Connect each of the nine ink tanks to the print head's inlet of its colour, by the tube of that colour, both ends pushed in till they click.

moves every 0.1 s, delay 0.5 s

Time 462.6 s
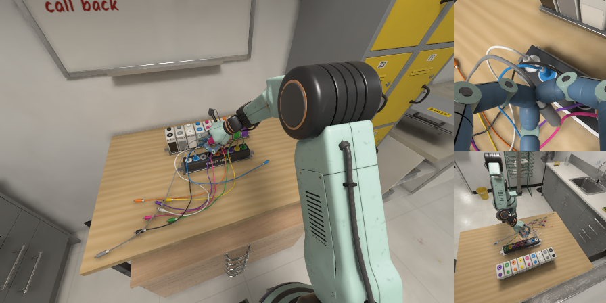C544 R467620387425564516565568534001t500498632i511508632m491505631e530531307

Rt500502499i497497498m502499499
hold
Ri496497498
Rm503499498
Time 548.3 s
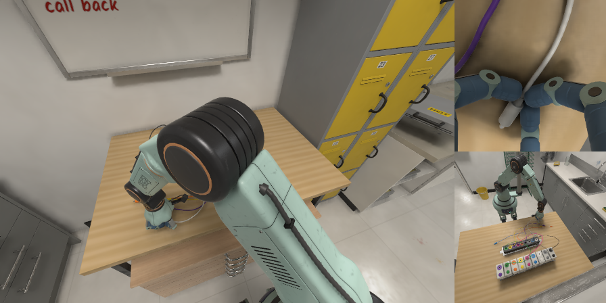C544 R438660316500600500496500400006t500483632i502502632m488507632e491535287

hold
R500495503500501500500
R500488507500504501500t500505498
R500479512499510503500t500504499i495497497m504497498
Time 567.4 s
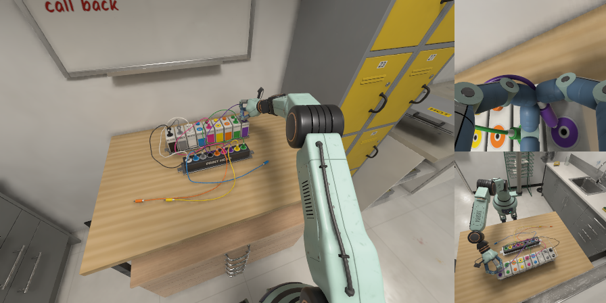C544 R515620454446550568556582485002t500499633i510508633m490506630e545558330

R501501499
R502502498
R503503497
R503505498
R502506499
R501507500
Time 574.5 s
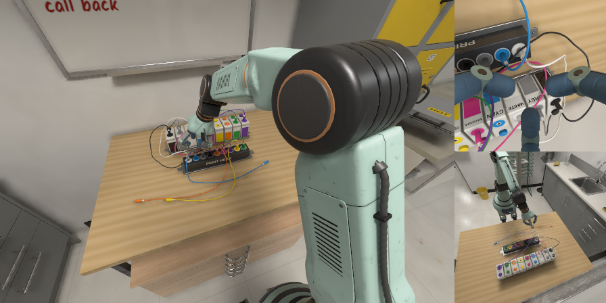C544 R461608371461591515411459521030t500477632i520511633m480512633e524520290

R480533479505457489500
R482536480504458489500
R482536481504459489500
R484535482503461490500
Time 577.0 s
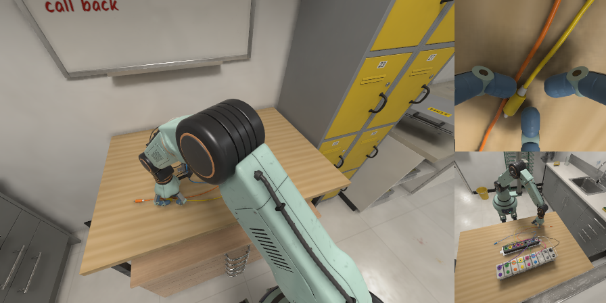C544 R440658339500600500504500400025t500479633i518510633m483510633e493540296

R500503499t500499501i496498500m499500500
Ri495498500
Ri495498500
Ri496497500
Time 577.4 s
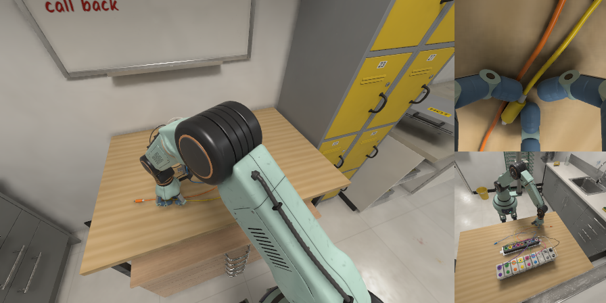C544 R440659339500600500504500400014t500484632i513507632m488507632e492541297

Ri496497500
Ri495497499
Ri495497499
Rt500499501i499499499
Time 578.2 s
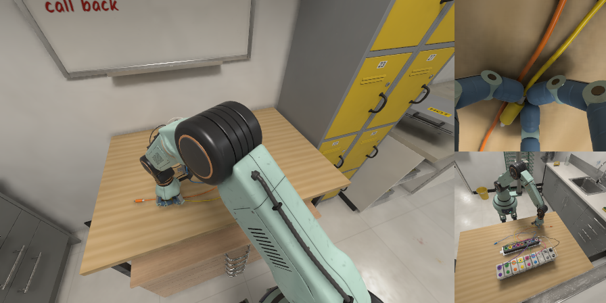C544 R440660339500600501504501400007t500485631i504502633m487507632e492541297

Rt500505498m505497497
hold
hold
R500498499
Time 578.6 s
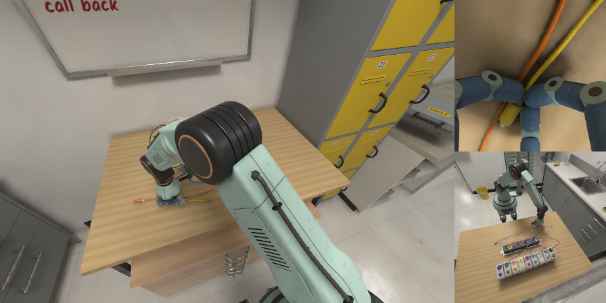C544 R440660339500600501504501400004t500485631i502501632m490506631e492541297

R500493499
R501487500t500504499i494497496m504498498
R502482500t500502500i496498498m502499500
R507478500i497498498m501499500
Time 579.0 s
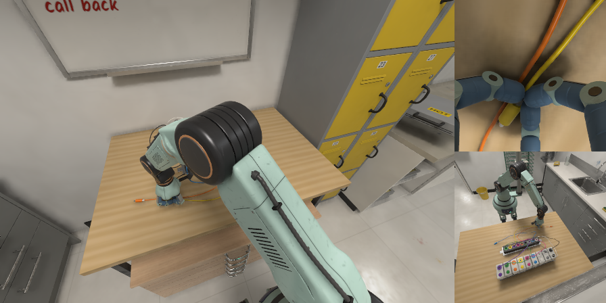C544 R440660339500600501504501400002t500486631i502501632m491505630e492541297

R511476501
R511479501i496497497m502498499
R509485501
hold
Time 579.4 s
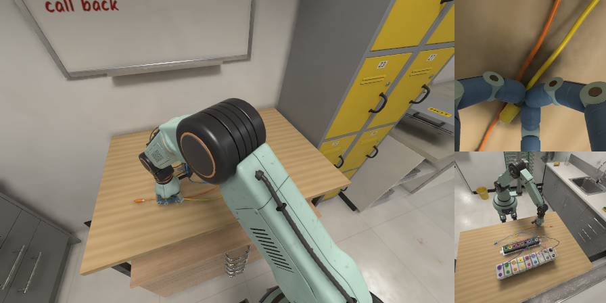C544 R441656339500600500504500400002t500486631i502502632m491506631e493540296

R501498500
hold
Rt500503499
R500499500
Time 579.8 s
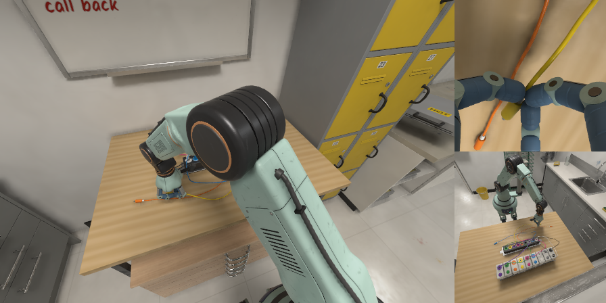C544 R444646339500600500504500400003t500486632i502502633m490506632e498534293

R501494503500501501500
R502487506500504501500
R504479510499510503500m503498498
R505473514499516506500
R508470518498523508500
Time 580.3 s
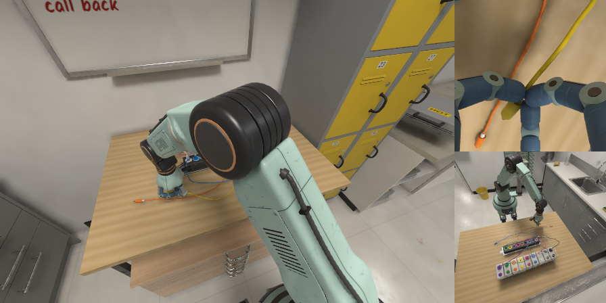C544 R445645339500600500504500400003t500486632i502502633m490506632e500532293

R510471521497529509500
R512474523496532509500
R513476525496533510500i495497496
R514478526495532510500t500504498i494496495m504497497
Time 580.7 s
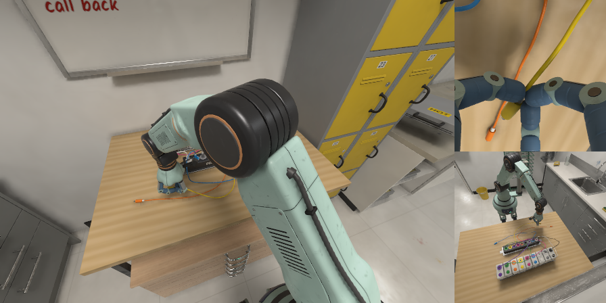C544 R446640342498600500496500400003t500486632i502502633m490506632e502530292

R514479527495532510500m505497497
R514479528494532510500t500505497i493495494m506497496
R515479529494532511500i492495494m506496496
R515480529493532511500t500506497i492495493
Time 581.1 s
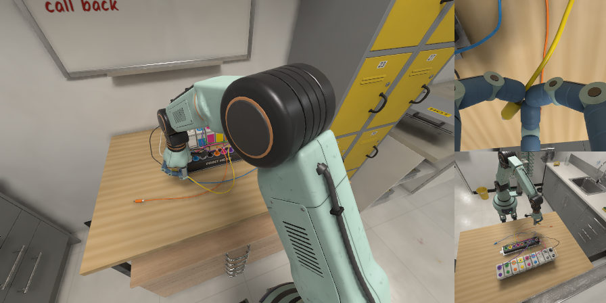C544 R450627351484599500456493410003t500486632i502502633m490506632e511526292

R515480528493531511500m506496496
R515480530492531512500
R515481530492530513500
R515484532491529514500
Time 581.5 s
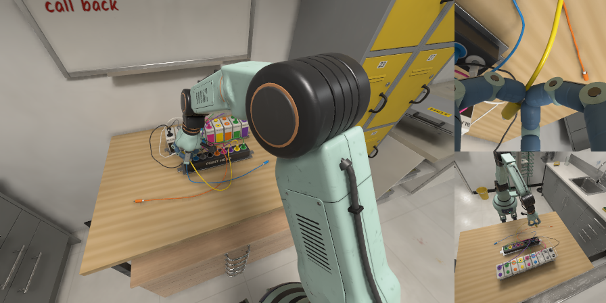C544 R456617363469595503422477442002t500487632i502502633m491506632e518523293

R514486534490529514500
R513489537490529514500
R512491538489529515500
R511494540488528516500
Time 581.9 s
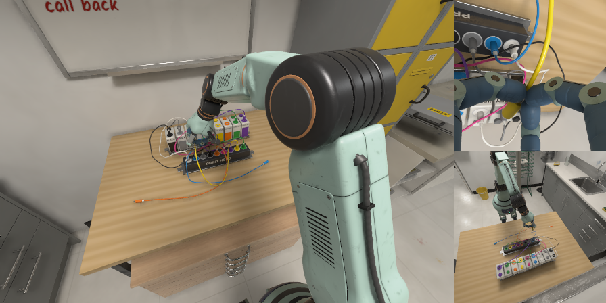C544 R462608376456589511410457489002t500487632i502502633m491505632e524523295

R511496540488527517500
R511498542487527518500
R511499542487526519500
R510501543487525520500
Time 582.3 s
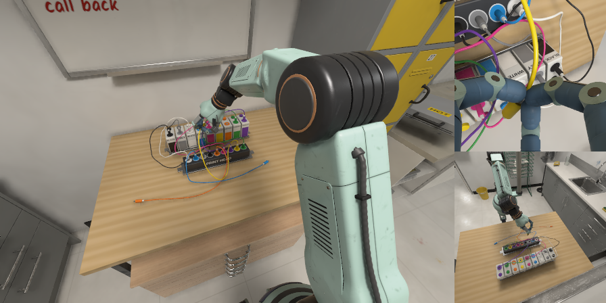C544 R468601391445581520426441534002t500487632i502502633m491505632e528525299

R509503542487524520500
R509510539485523520500
R508517535484521520500
R506526527483519519500
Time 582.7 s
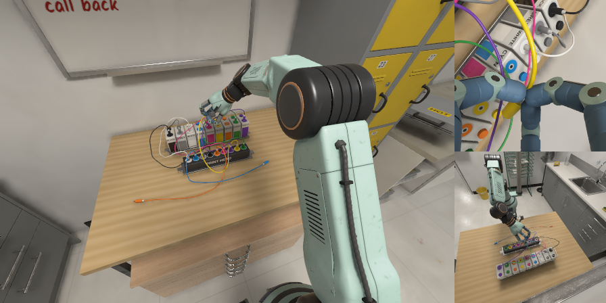C544 R473599410436571530465438570002t500487632i502502633m491505632e530531308

R503531518484516516500
R501532510488511512500
R500529504492507508500
R500521501496503504500
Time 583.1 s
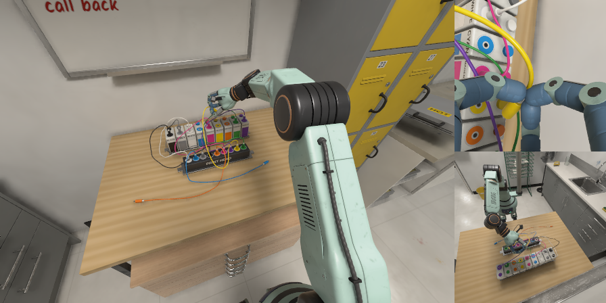C544 R477600428430558541511452587002t500487632i502502633m491505632e533542319

R500513500499501501500
R500506500
hold
hold
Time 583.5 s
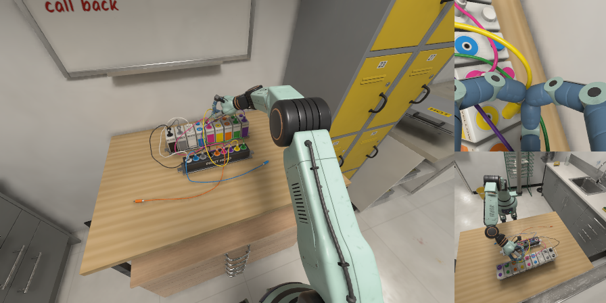C544 R479613437427551545541480589002t500487632i502502633m491505632e534553327

R501502498
R501504497t500505497i492495494
R501505498m505497496
R500505500
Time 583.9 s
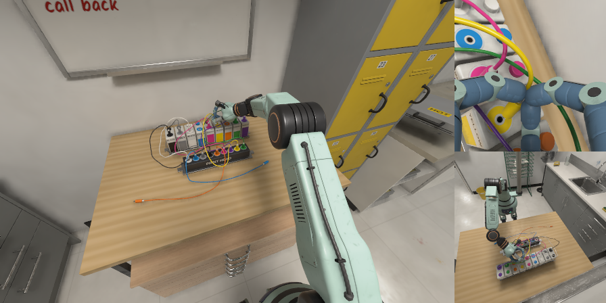C544 R479619437426550545544485588002t500487632i502502633m491505632e534556328

R500506500i493495494m505497497
R500506500
R502505500498500500500
R504505501495500499500
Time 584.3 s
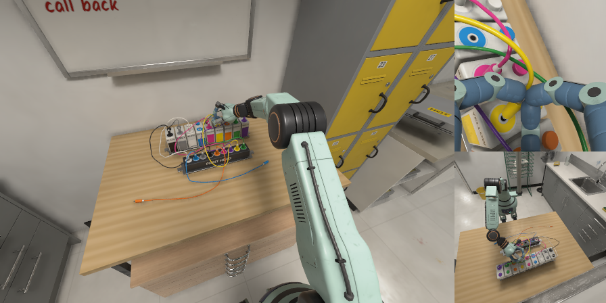C544 R479620437426550545544485588002t500487632i502502633m491505632e534556328

R505506502494500498500m504496497
R505506502494500498500t500505497
R505506502493500499500
R505506502493500499500
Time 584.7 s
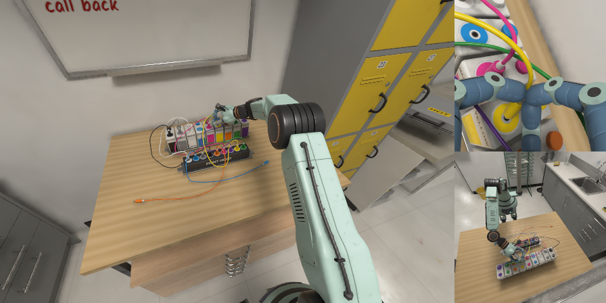C544 R479622437426550545544485588002t500487633i503502633m492506632e534557329

R505507502494500498500t500505497
R504506502495500498500
R503506501496500499500
hold
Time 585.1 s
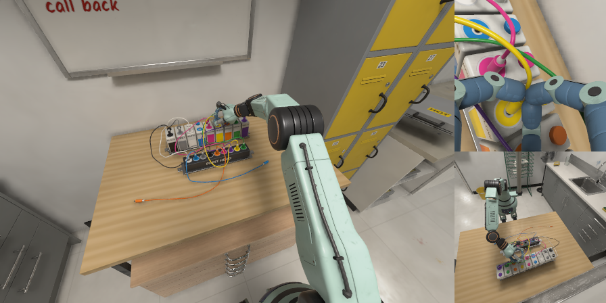C544 R480623437427555541544491589002t500487633i504502634m492506632e534559330

hold
hold
R500506501
R501508501500499499500t500510494i483493487m508496494
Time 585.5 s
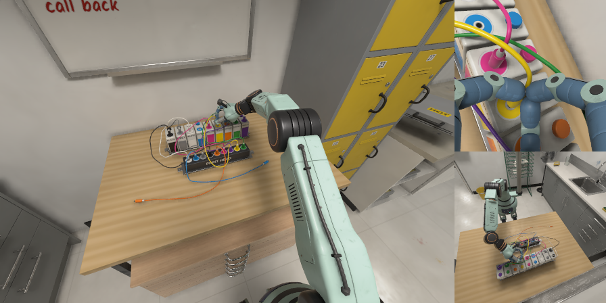C544 R482623438428559536544498590002t500486633i506501634m493504631e535562332

R502511501t500516488i476488477m515491485
R502515501t500520484i472486469m519489479
R501518502i471486469m519489480
R501521502
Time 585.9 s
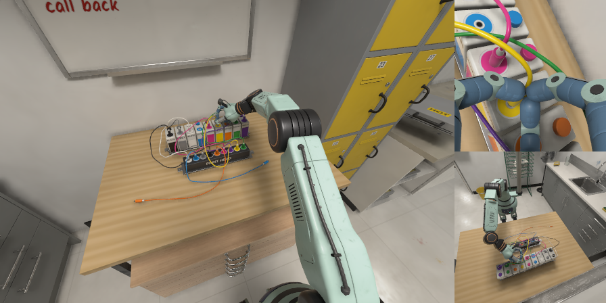C544 R482623437428560536544499590003t500486633i506501635m494504631e535562332

R502524502499500498500
R502524502
R500520502
R498511503
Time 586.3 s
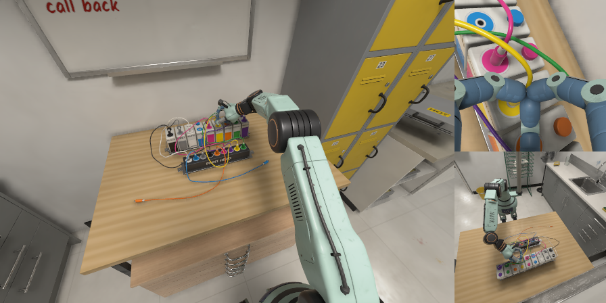C544 R482624438428559536543498590001t500487632i507502634m495503630e535563333

R497502504
R497500504
Rt500519486
hold
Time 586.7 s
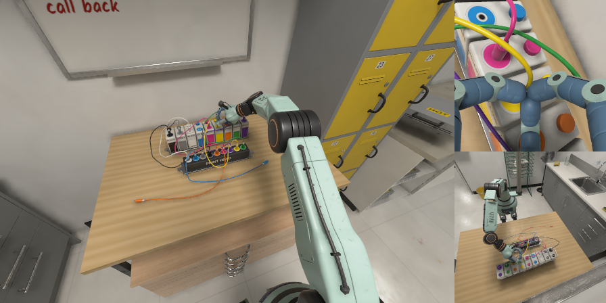C544 R483625438428560536544498590001t500487632i508502634m496503630e535563333

Ri471486469
hold
Rm520490479
hold
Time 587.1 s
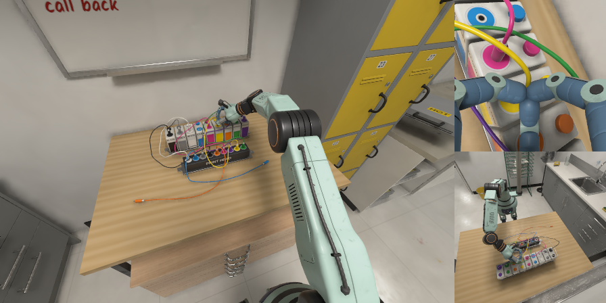C544 R483624437429561535543499590000t500488631i506501634m495502630e535563332

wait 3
R498502502
R499501502t500515489i476489475m516492484
R499500502t500503496i492498489m503499494
R499499502t500492501i509508497m489507501
R499498502t500489502i514511498m486509502
R501496500t500488502i517511500
R505491497t500494501i509506502
R510484494501500498500t500499500i503502501
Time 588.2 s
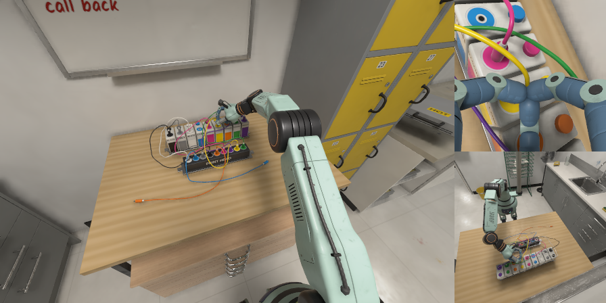C544 R483624437429561535543499590000t500488632i506501635m495502631e535562332

R517473489501500495500
R524463484501500492500i499499500
R533462477500501489500
R539468471498502487500
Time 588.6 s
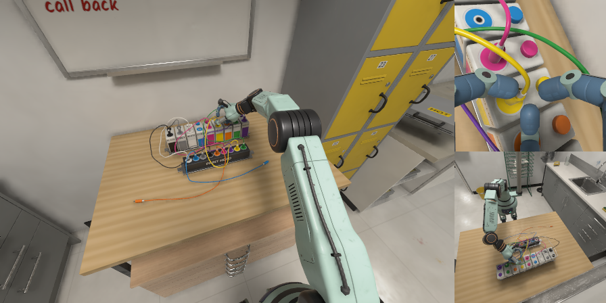C544 R483623437429561535543498590025t500478633i517510632m483509632e535562331

R545479466495503485500
R550492462493504484500
R552503461491504484500
R552509460490504485500
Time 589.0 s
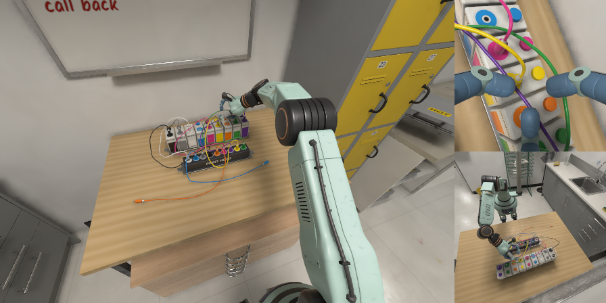C544 R491612433433565537543494590030t500477633i520512633m481511633e538550325

R551514462490504485500
R548519463489504484500
R541529469488502484500
R533540475488500485500
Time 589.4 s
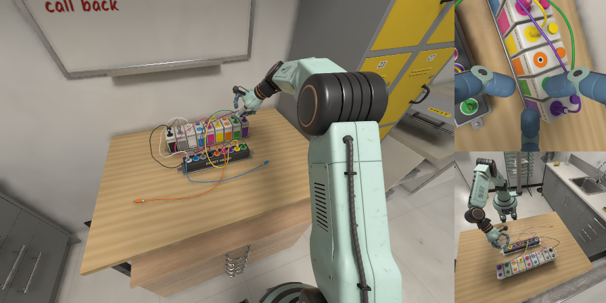C544 R510603419450579536546489588029t500477633i520511632m481511633e542533311

R523552484487498485500
R513557492487496486500
R505554497489495488500
R500543500493495491500
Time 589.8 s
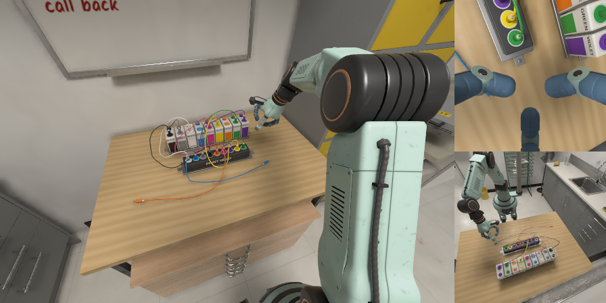C544 R533609401471592526549491587029t500477633i520511632m481511633e545525302

R499528500496497495500
R499516499498499498500
R500507499
hold
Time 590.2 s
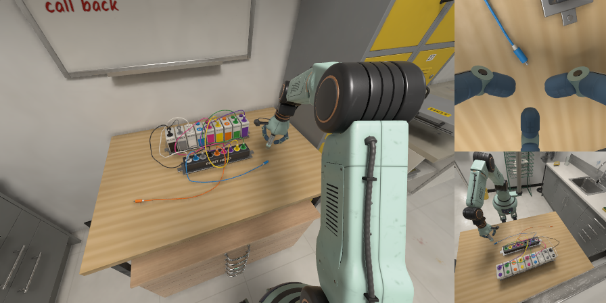C544 R544629393491599508545497589029t500477633i520511632m481511633e545531309

hold
R497507497
R494515494500499499500
R491523491
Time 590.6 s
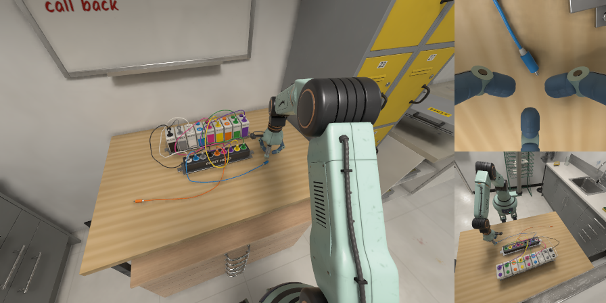C544 R545643393500600500541500591029t500477633i520511632m481511633e543538316

R490528490
R494524493
R498517498t500506499i495497500m505497500
R500512500t500502499i499499499m501499499
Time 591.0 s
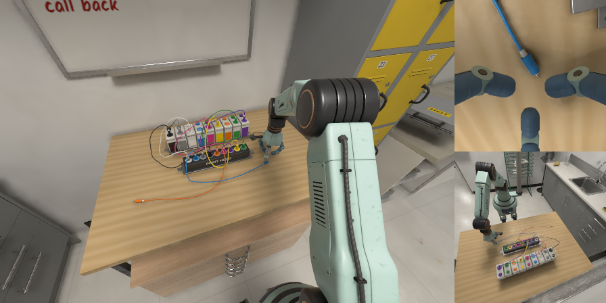C544 R544645392500600501541500591029t500477633i520511632m481511633e542538317

R500509500t500503498i496498498m504498498
R500505500t500503500i496498500m504498500
R500503500i497498501
R500502500t500503501i497498501m503498501
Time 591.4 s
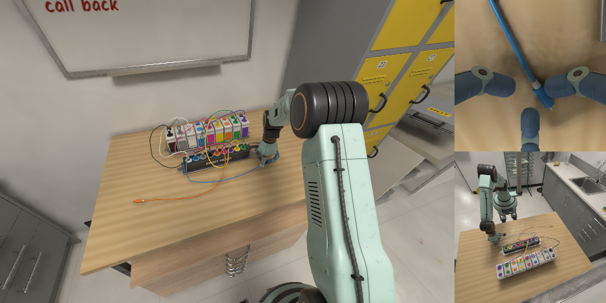C544 R541655389501600500540499592029t500477633i520511632m481511633e541541319

R500502500t500504500i496498500m504498500
Rt500504500i496498500m504498500
Rt500504500i500501500m500500501
Rt500504500i501501500m499501500
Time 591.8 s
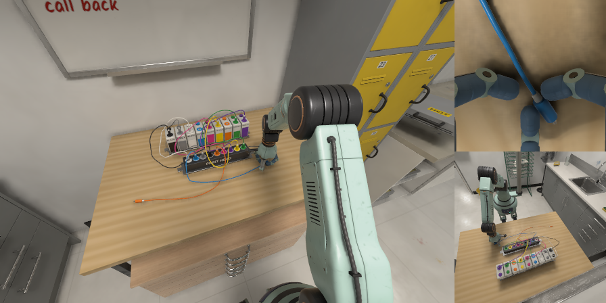C544 R541659389501600500540499592021t500481632i516509631m484509631e540543320

Rt500504500m499501500
Rt500504500
Rt500504500
Rt500504500
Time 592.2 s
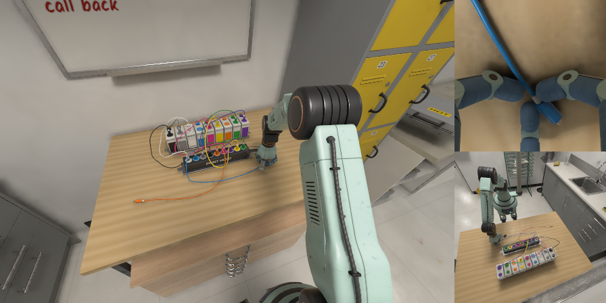C544 R541660389501600501540499592012t500486632i513507632m488507633e540543320

Rt500504500
Rt500505500
hold
Rt500505500
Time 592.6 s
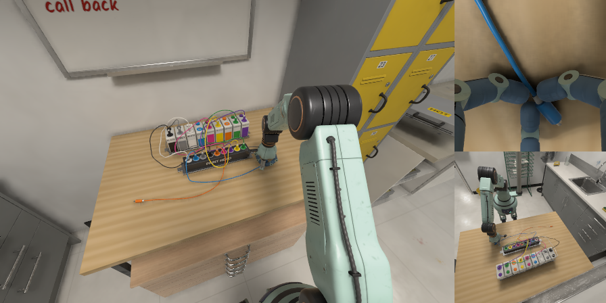C544 R541660389501600501540499592010t500491632i513508632m487507632e540543320

Rt500501499i497498499m503498499
Rt500503497i494496497m506497497
Rt500504496i492494495m508495495
hold
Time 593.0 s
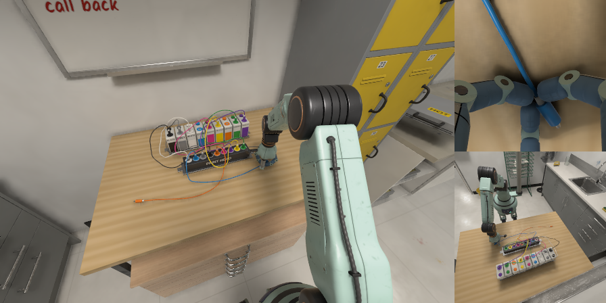C544 R541660389501600501540499592008t500495632i514508632m487507632e540543320

Rt500504498i494496497m505498497
Rt500503498i496497497m503499498
hold
hold
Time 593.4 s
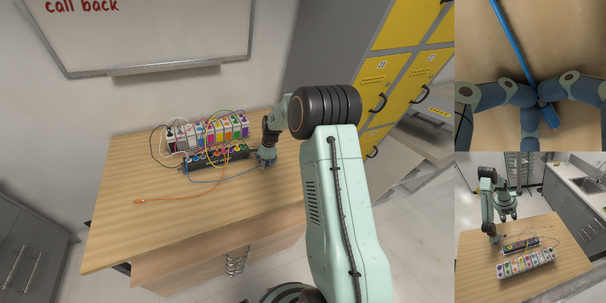C544 R541660389501600501540499592004t500497632i513508632m489506632e540543320

R498493500500501501500
R496484500500502501500i495496498
R492470502502506503500
R486458503503510506500
